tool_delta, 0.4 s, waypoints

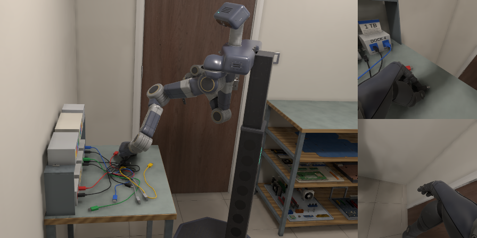R 34 700 2129, 0 100 0, -95 0 30, 96, tips 15 -12 123, 21 106 124, 4 106 125, -13 107 122, -28 104 102. L -169 820 1612, 20 76 61, 95 0 -31, 1, tips 17 -33 124, 16 -56 125, 6 -44 72, -10 -40 64, -21 -39 58. Base. Camera 834, 3 36 93, 100 -8 0

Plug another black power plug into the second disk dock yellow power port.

R500500500 L501500498500500500499t501479492i504518492m500500495r500500495l500500496 B500500500
